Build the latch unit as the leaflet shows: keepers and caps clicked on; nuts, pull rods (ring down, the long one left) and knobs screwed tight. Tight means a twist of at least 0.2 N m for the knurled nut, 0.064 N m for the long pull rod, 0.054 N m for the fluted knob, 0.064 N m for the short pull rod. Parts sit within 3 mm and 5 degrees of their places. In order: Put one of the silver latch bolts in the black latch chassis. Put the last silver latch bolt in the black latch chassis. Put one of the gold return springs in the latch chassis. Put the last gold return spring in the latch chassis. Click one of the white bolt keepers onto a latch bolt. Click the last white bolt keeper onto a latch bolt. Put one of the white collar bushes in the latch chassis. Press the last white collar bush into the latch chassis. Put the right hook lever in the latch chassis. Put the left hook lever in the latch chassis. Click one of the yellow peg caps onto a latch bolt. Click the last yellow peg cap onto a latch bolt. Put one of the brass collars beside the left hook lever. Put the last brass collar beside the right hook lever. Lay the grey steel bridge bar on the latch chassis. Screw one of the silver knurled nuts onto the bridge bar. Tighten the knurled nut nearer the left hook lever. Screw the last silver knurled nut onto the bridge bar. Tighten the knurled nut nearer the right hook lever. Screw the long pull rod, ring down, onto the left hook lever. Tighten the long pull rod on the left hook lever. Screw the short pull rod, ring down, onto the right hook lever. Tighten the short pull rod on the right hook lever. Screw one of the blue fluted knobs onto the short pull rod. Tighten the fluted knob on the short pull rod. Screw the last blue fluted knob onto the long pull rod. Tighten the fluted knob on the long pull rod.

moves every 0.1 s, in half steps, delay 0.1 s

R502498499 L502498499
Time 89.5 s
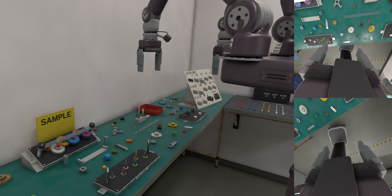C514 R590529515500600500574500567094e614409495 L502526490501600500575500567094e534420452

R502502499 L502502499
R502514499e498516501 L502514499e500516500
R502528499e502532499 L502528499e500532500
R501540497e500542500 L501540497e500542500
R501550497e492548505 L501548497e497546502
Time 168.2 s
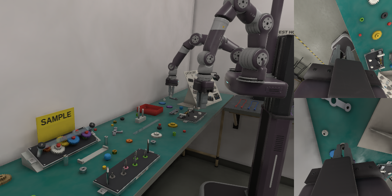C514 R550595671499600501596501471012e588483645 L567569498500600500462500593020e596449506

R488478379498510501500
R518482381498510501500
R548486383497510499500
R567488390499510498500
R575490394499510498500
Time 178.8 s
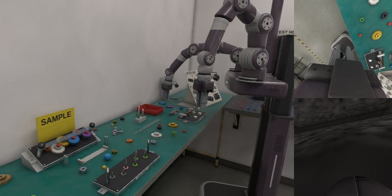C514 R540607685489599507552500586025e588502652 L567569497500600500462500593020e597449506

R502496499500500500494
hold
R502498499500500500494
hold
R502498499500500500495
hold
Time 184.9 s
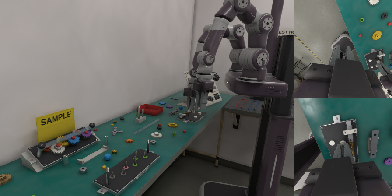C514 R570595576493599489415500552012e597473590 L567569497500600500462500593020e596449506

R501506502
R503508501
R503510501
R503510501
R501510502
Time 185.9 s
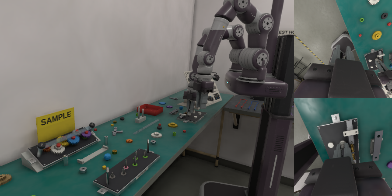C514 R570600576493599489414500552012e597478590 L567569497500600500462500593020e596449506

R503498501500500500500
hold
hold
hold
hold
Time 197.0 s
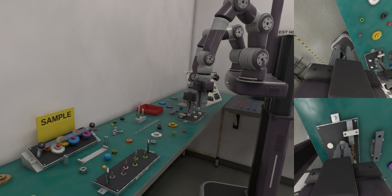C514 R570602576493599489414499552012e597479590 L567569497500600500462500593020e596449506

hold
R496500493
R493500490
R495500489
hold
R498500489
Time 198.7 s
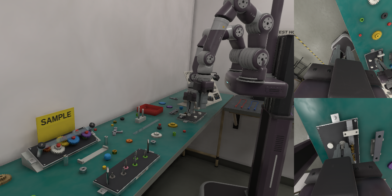C514 R570602576493599489415499552012e597479590 L567569497500600500462500593020e596449506

R494500499
hold
R492500498
R492500495
R491500494
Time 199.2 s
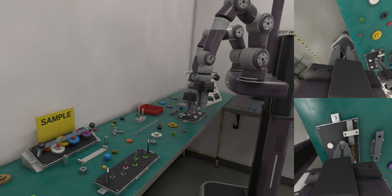C514 R570602576493599489414500552012e596479590 L567569497500600500462500593020e596449506

hold
R494500494
R497500495
hold
hold
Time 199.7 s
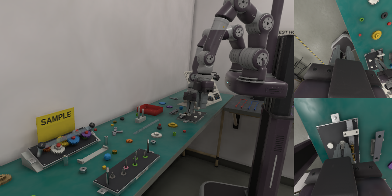C514 R570602576493599489415500552012e596479589 L567569498500600500462500593020e596449506

hold
R497502495
R497506495
R497508495
R499498498
R498498497
hold
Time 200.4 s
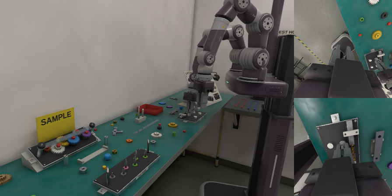C514 R570602576493599489415499552012e597480589 L567569497500600500462500593020e596449506

hold
hold
hold
R495500492
R492500488
R494502487
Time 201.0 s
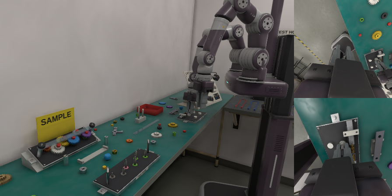C514 R570602576493599489415499552012e597479589 L567569497500600500462500593020e596449506

hold
R497500488
R500500488
R501500490
R502500492
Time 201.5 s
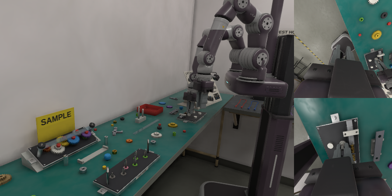C514 R570602576493599489415499552012e597479589 L567569498500600500462500593020e596449506

hold
R503500493
R502500496
R501500497
hold
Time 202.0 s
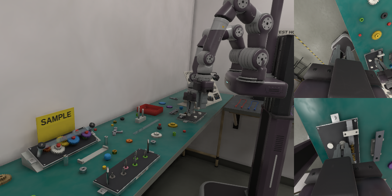C514 R570602576493599489415499552012e597479589 L567569498500600500462500593020e596449506

R499500498
R497500499
R494500499
hold
R492500498
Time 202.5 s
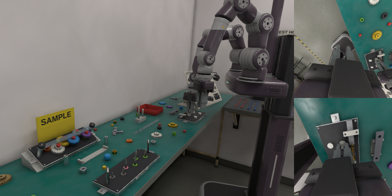C514 R570602576493599489414499552012e597480590 L567569497500600500462500593020e596449506

R491500497
R490500495
R490500492501500502500
hold
R493500493
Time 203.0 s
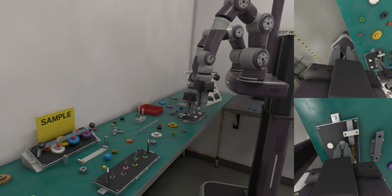C514 R570602576493599490414499552012e596480589 L567569498500600500462500593020e596449506

R496500493
hold
hold
R496502493
R496504493
R496506493
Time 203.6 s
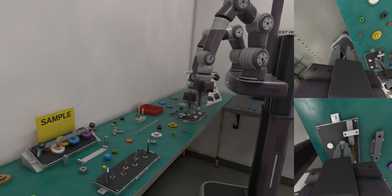C514 R570602576493599490414499552012e596479589 L567569498500600500462500593020e596449506

R499500498
R498500497
hold
hold
hold
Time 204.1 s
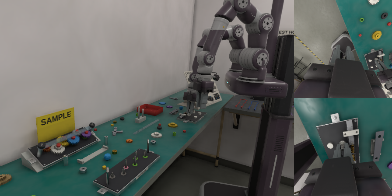C514 R570602576493599490414499552012e596479589 L567569497500600500462500593020e596449506

hold
R497500495
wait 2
R497504495
R497506495
R498508497
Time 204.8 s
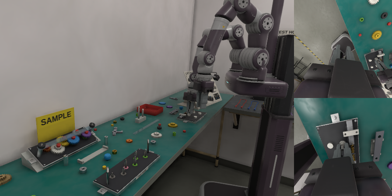C514 R570602576493599490414499552012e596479589 L567569498500600500462500593020e596449506

R498510497
hold
R498510497
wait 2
R500500500500500500500
hold
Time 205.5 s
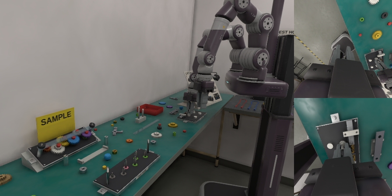C514 R570602576492599489414499552012e597480589 L567569497500600500462500593020e596449506

hold
hold
R503498501
hold
hold
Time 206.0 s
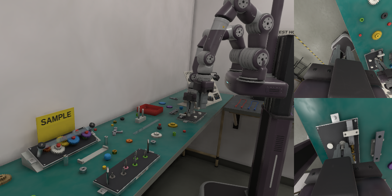C514 R570602576492599489414499552012e597480590 L567569497500600500462500593020e596449506

hold
R503498501500500500514
R503498501500500500513
hold
R500492500
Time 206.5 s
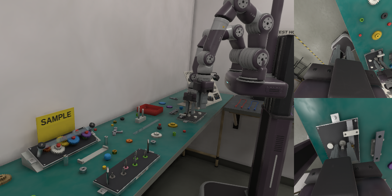C514 R570602576493599490415499552025e597480590 L567569497500600500462500593020e596449506

R499480498
R499464498
R500446500
R485446521500518500500
R462458556498546497500
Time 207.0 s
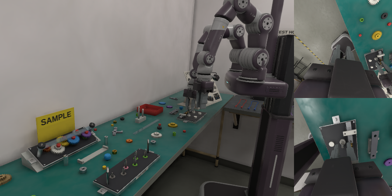C514 R569594575492599489415499552025e598473590 L566569497500600500462500593020e596449506

R445476581497564495500
R439494594498570494500
R438504595500570496500
R438506595500570496500
R439506594500570496500
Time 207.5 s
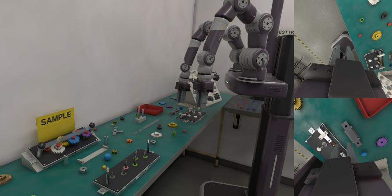C514 R555589596491599492454503589025e591470603 L566569497500600500462500593020e596449506

R440504596501570494500
R438504595501570494500
R438506595501570494500
R440506598503570493500
R444506598503570493500
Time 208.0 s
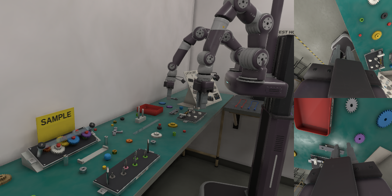C514 R538590621494600496518505598025e583478617 L567569497500600500462500593020e596449506

R459506603503570493500
R480506608503570493500
R506504608504556495500
R531504606503532498500
R547504603502514499500
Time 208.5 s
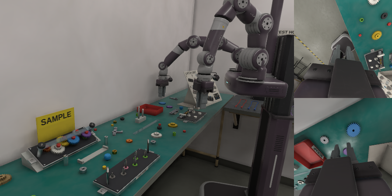C514 R530592649500600499571501570025e581490632 L566569497500600500462500593020e597449506

R559504598
R561504594
R563504593
R564502595
R563502593
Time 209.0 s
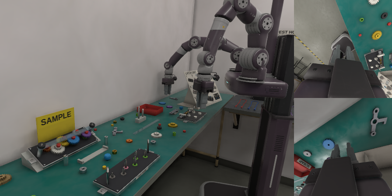C514 R544593675500600500576500565025e588490648 L567569497500600500462500593020e597449506

R559506591
R554508584
R542514561
R523522532
R509518511
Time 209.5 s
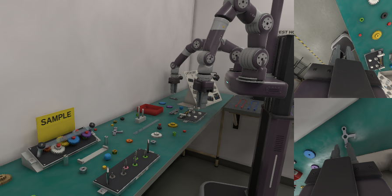C514 R559596698500600500575500566025e597494661 L567569498500600500462500593020e596449506

R503506501
hold
hold
hold
hold
hold
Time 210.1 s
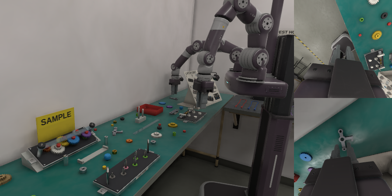C514 R560598700500600500576500566025e598496662 L567569498500600500462500593020e596449506

R500498496
hold
hold
R503500498500500500507
R512516490499500503500
R519532481
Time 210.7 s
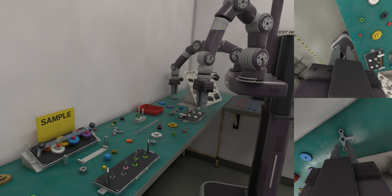C514 R560599699500600500576499566032e597496662 L567569498500600500462500593020e596449506

R515536486
R506534494
R502528499
R502520499
R502512499
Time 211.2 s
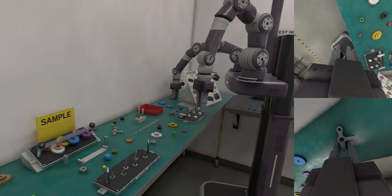C514 R562607697499600500576501566032e597501662 L567569498500600500462500593020e596449506

R502508499
hold
hold
hold
R502498499
R503494498
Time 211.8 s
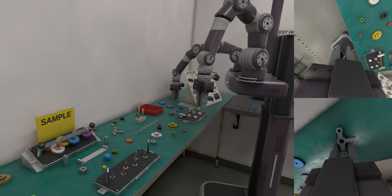C514 R562610697499600500576500566032e597503662 L567569497500600500462500593020e596449506

hold
hold
hold
hold
R500496500500500500494
hold
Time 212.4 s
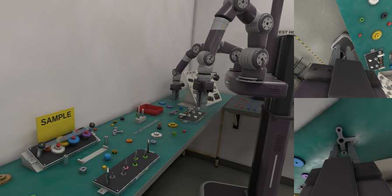C514 R562609697499600500576501566032e597502662 L567569498500600500462500593020e596449506

R502498499500500500494
hold
R502498499501500502494
hold
R501498497500500500494
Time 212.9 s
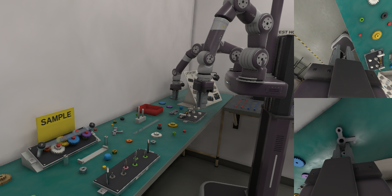C514 R562609697499600500576501566017e597502662 L567569498500600500462500593020e596449506

hold
R502476499500500500494
R502436499
R490422480
R468440447
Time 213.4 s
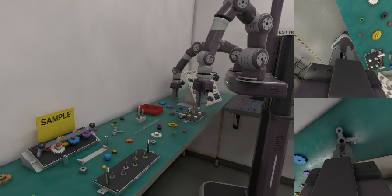C514 R562603697499600500576501566016e598497662 L566569498500600500462500593020e596449506

R450466423
R441482412
R439492409
R440496410
R440496410
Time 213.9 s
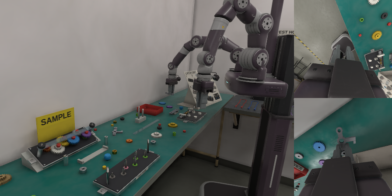C514 R551595680499600501576500566016e591488650 L567569497500600500462500593020e596449506

R440496410
R443496408
R451494406
R469494401500498500500
R499492398500496500500
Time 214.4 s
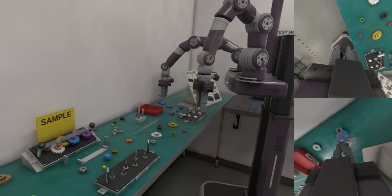C514 R535594656499600500576500566016e582490635 L567569497500600500462500593020e597449506

R530490402498494501500
R558486413498490501500
R574486423500488500500
R582488428499488498500
R584488431499488498500
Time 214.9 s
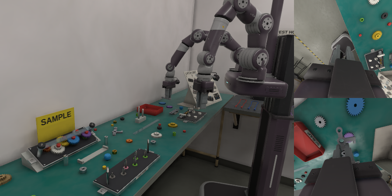C514 R542592628498600501571500571016e584479620 L567569497500600500462500593020e596449506

R584488431499488498500
R584488431499488498500
R584488431499488498500
R584488431499488498500
R583488430497488499500
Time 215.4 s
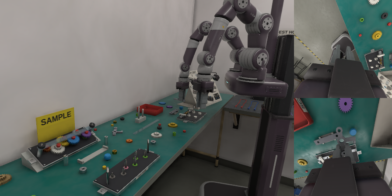C514 R564589609499600501562500578016e592468608 L567569497500600500462500593020e596449506

R582492432497488499500
R579500437499488498500
R561508451499490498500
R536516472499494498500
R517516489
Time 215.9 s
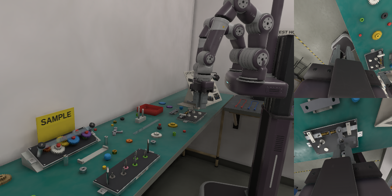C514 R583589592499600500554501584016e599464595 L567569497500600500462500593020e596449506

R508508497
hold
hold
hold
R501498502
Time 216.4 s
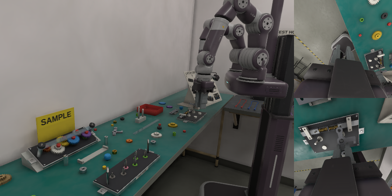C514 R585591590499600500553500585016e598465593 L567569497500600500462500593020e596449506

hold
R502498503
R502498503
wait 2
R501502502
R503506501
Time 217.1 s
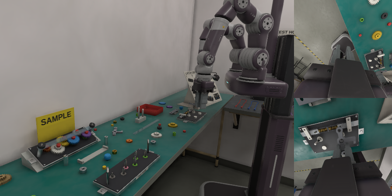C514 R585591590499600500553500585016e598465594 L567569497500600500462500593020e596449506

R503508501e488508496 Le501500502
R503510501e488508496
R503510501e492510498
R501508502e493510500
R501508502e492508498
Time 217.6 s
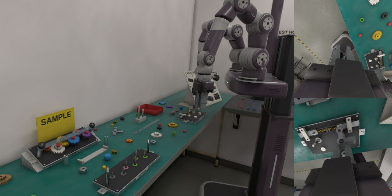C514 R585594590499600500553500585016e595468593 L567569497500600500462500593020e597449506

R503510501e491510497
R503510501e492510498
R501508502e492510498
R501508502e492510498 Le500500500
R503508501e492510498 Le501500502
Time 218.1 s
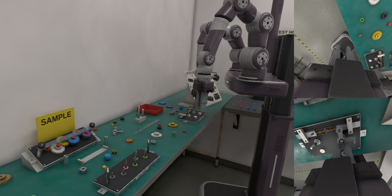C514 R585597590499600500553500585016e593471592 L567569497500600500462500593020e596449506

R504510502
R503510501
R503510501
R503508501
R501504502
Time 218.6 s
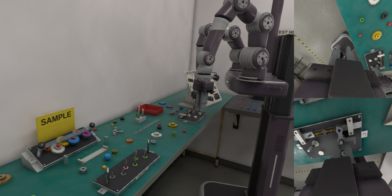C514 R585600590500600500553500585016e591474592 L566569497500600500462500593020e596449506

R501502502
R503502501
R503504501500498500500
R501506502
R501506502
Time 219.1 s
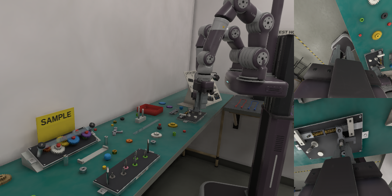C514 R585602590499600500552500585016e590475592 L567569497500600500462500593020e596449506

R503506501
hold
R503498501
hold
hold
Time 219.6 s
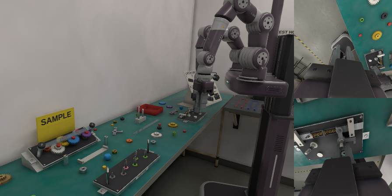C514 R585603590499600500552500585016e590477592 L567569497500600500462500593020e596449506

hold
hold
hold
R501498502500500500516
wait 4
R503490501
